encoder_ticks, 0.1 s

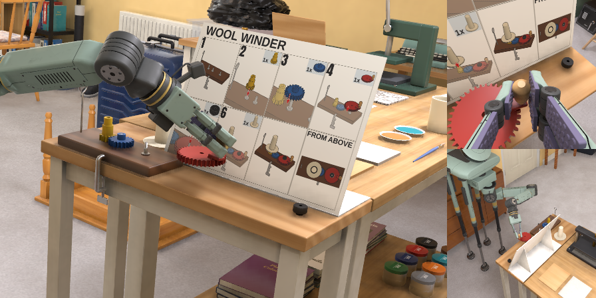R joints -50 89 69 133 116 71 -51, 710 -195 108, 66 -45 -60, -56 -83 0, 18. Torso joints 582. Base. Camera -335 -820 467, 82 48 -29, 53 -84 10
1478,3063,2830,3559,3369,2856,1463,18,582,0,0,2048

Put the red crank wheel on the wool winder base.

1411,3066,2790,3550,3325,2867,1495,0,582,0,0,2048
